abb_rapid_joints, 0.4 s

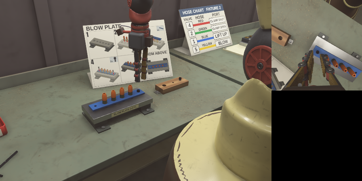R joints 32 17 36 90 0 35 136, 506 -295 998, 2 -1 -100, -21 98 -2, 20. Torso joints 338. Base. Camera 34 384 1392, 51 -71 -49, -81 -58 0
MoveAbsJ [31.8,17.0,36.3,89.9,-0.2,35.4,136.4], vmax, fine, tool0;
g_MoveTo 19.7;
Set_torso [338.5];
Set_base [0.0,0.0,0.0];

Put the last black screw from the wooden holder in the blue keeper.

MoveAbsJ [38.3,9.6,40.8,95.8,-1.5,15.4,114.6], vmax, fine, tool0;
Set_base [0.1,0.0,0.0];
